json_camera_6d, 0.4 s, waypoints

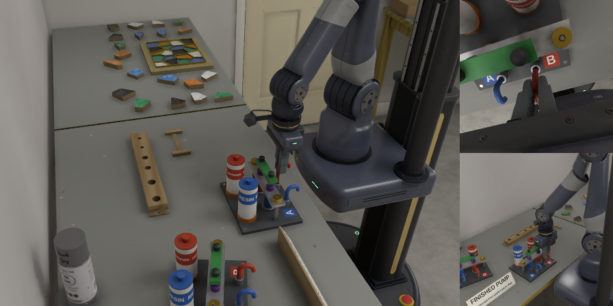R 128 34 1224, -2 82 58, -29 -56 78, 9. Base. Camera 808, 2 -82 -57
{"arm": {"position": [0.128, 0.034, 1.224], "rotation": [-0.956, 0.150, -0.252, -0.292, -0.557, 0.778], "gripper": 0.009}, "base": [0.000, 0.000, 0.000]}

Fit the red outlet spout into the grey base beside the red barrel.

{"arm": {"position": [0.127, 0.037, 1.226], "rotation": [-0.956, 0.150, -0.252, -0.292, -0.557, 0.778], "gripper": 0.000}, "base": [0.000, 0.000, 0.000]}
